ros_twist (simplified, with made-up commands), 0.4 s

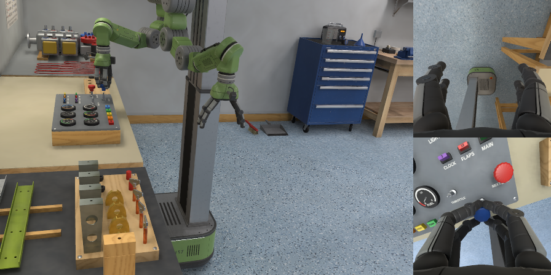R 367 36 137, 0 0 -100, -35 -93 0, 0, tips 19 -6 145, 18 7 145, -18 10 146, -18 -11 146. L 4 633 168, 0 0 -100, 100 -3 0, 126, tips 18 74 147, 18 -74 147, -18 -74 147, -18 74 147. Base. Camera 486 1888 647, -30 -88 -37, -95 29 9

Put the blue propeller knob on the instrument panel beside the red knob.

right_twist: {linear: {x: 0.000, y: -0.002, z: -0.028}, angular: {x: 0.00, y: 0.00, z: 0.00}}
right_gripper: {position: 0.000}
right_thumb: {thumb_x: 0.000, thumb_y: 0.000, thumb_z: 0.000}
right_index: {index_x: 0.000, index_y: 0.000, index_z: 0.000}
right_middle: {middle_x: 0.000, middle_y: 0.000, middle_z: 0.000}
right_ring: {ring_x: 0.000, ring_y: 0.000, ring_z: 0.000}
left_twist: {linear: {x: 0.000, y: 0.000, z: 0.000}, angular: {x: 0.00, y: 0.00, z: 0.00}}
left_gripper: {position: 0.126}
left_thumb: {thumb_x: 0.000, thumb_y: 0.000, thumb_z: 0.000}
left_index: {index_x: 0.000, index_y: 0.000, index_z: 0.000}
left_middle: {middle_x: 0.000, middle_y: 0.000, middle_z: 0.000}
left_ring: {ring_x: 0.000, ring_y: 0.000, ring_z: 0.000}
cmd_vel: {linear: {x: 0.000, y: 0.000}, angular: {z: 0.000}}
